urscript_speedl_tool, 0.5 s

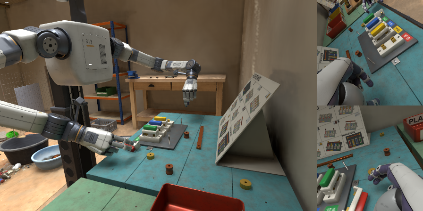R -154 289 591, 50 57 65, 80 0 -61, 78, tips 15 0 124, 23 93 125, 6 93 126, -10 40 66, -21 39 59. L 150 240 942, 0 100 0, 36 0 93, 13, tips 15 -27 125, 15 -67 125, 6 -43 74, -10 -40 66, -21 -39 60. Base. Camera 1138, -1 25 97, 100 5 0

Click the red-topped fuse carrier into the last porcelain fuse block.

speedl(in_tool([0.030, 0.000, 0.077, 0.02, 0.00, -0.01]), a=5) # right
rq_move(48) # right
set_thumb([0.000, 0.000, 0.000]) # right
set_index([0.000, 0.000, 0.000]) # right
set_middle([0.000, 0.000, 0.000]) # right
set_ring([0.000, 0.000, 0.000]) # right
set_little([0.000, 0.000, 0.000]) # right
speedl(in_tool([0.000, 0.000, 0.000, 0.00, 0.00, 0.00]), a=5) # left
rq_move(222) # left
set_thumb([0.000, 0.000, 0.000]) # left
set_index([0.000, 0.000, 0.000]) # left
set_middle([0.000, 0.000, 0.000]) # left
set_ring([0.000, 0.000, 0.000]) # left
set_little([0.000, 0.000, 0.000]) # left
set_base([0.000, 0.000, 0.000])
